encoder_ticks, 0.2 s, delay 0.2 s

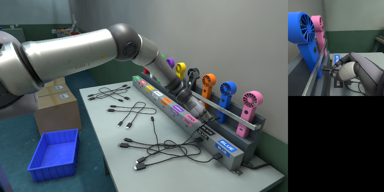R joints 106 -1 17 59 95 68 10, 662 -215 916, 69 -29 -66, -43 -90 -5, 0, tips 13 31 104, 13 51 105, 6 38 54, -8 36 48. Torso joints 777. Base. Camera 170 -573 1269, 45 78 -43, 87 -49 1
3251,2038,2247,2723,3128,2827,2162,0,13,31,104,13,51,105,6,38,54,-8,36,48,777,0,0,2048

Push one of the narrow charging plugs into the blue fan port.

3247,2034,2249,2713,3129,2829,2159,0,14,43,100,15,37,100,6,38,53,-8,37,47,777,0,0,2048
